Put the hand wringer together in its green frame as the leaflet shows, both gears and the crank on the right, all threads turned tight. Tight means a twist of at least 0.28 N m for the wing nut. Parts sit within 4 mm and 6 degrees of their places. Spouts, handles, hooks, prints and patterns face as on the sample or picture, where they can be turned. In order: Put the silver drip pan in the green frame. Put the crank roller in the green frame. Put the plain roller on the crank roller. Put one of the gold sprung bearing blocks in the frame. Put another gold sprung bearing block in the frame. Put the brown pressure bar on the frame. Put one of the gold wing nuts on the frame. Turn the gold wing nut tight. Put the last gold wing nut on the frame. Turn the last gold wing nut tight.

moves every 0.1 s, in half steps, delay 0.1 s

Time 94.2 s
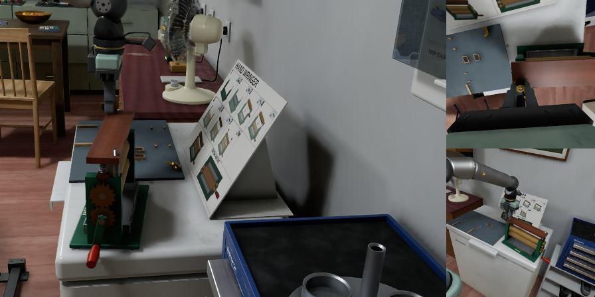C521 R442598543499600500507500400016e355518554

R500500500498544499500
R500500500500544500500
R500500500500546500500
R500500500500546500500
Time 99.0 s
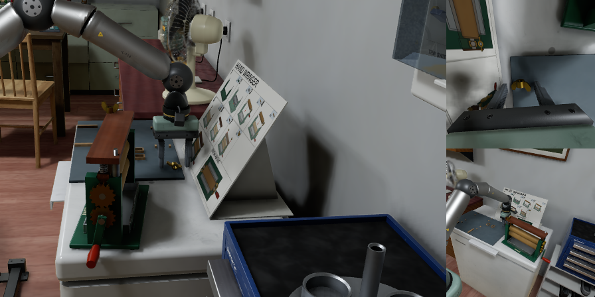C521 R476645578499600500403499475056e394549576

hold
R500500500500500500494
hold
hold
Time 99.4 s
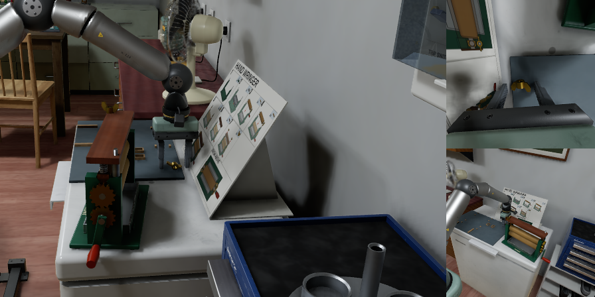C521 R476646578499600500403499475050e394549576

R500498500500500500494
hold
R500500500501500498494
hold
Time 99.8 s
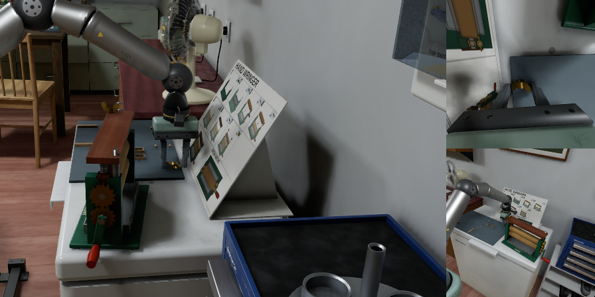C521 R476645578499600500403499475040e394549576

R500500500500500500494
hold
R500500500500500500494
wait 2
R499472496
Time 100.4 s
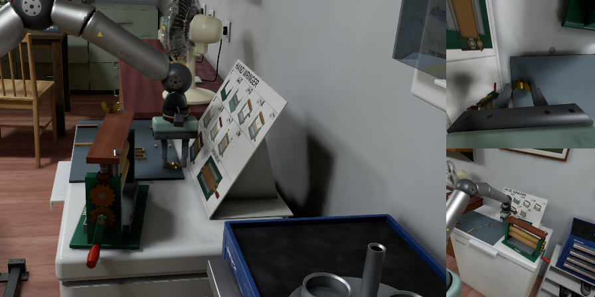C521 R476645578500600500403500475039e394549576

R499440489502502499500
R495414474515510490500
R494402459529518483500
R491396448536522481500
